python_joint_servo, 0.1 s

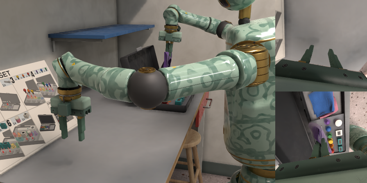R joints 126 76 -94 104 -128 128 -107, 473 -425 229, 8 0 -100, -100 0 -8, 4. L joints 97 51 -81 79 122 -114 -25, 589 362 96, -1 1 -100, -100 1 1, 47. Torso joints 217. Base. Camera 136 1093 469, 31 -91 -27, -95 -31 -1
right.servo_j([2.205, 1.322, -1.640, 1.820, -2.233, 2.234, -1.861])
right.gripper.move(0.004)
left.servo_j([1.689, 0.895, -1.410, 1.383, 2.138, -1.998, -0.436])
left.gripper.move(0.047)
torso.move(0.217)
base.move(0.000, 0.000, 0.000)

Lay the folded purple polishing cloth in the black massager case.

right.servo_j([2.205, 1.360, -1.651, 1.744, -2.263, 2.208, -1.966])
right.gripper.move(0.006)
